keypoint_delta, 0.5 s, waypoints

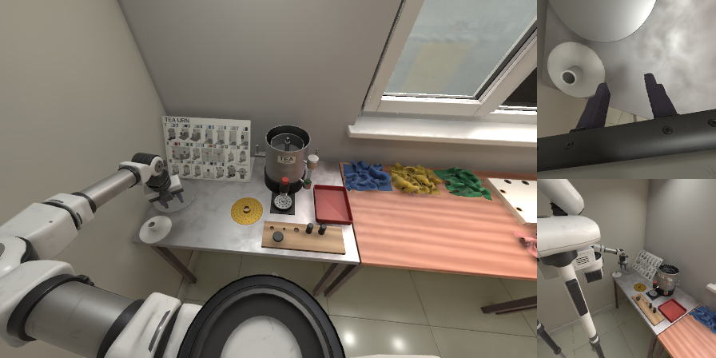R -365 614 430, -6 99 10, 88 0 47, 46. Base. Camera 742, 0 74 67, 100 0 0

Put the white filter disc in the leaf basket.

R397566451499499494490499509
